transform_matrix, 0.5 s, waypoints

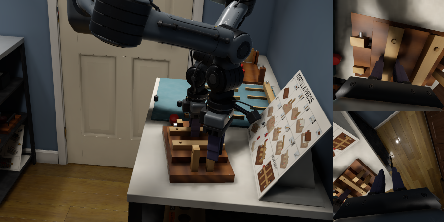R 400 -331 204, 0 0 -100, -17 -99 0, 24. L 291 -4 71, 1 0 -100, 34 -94 0, 29. Base. Camera 483 -1231 759, -21 87 -45, 96 26 5
right matrix: 0.986 -0.170 0.000 0.400 -0.170 -0.986 0.003 -0.331 -0.001 -0.003 -1.000 0.204; gripper: 0.024
left matrix: 0.940 0.342 0.008 0.291 0.342 -0.940 -0.001 -0.004 0.008 0.003 -1.000 0.071; gripper: 0.029
base: 0.000 0.000 0.000

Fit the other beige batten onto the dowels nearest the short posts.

right matrix: 0.986 -0.170 -0.001 0.400 -0.170 -0.986 0.003 -0.330 -0.001 -0.003 -1.000 0.204
left matrix: 0.939 0.344 0.001 0.287 0.344 -0.939 0.001 -0.001 0.001 0.000 -1.000 0.058; gripper: 0.000
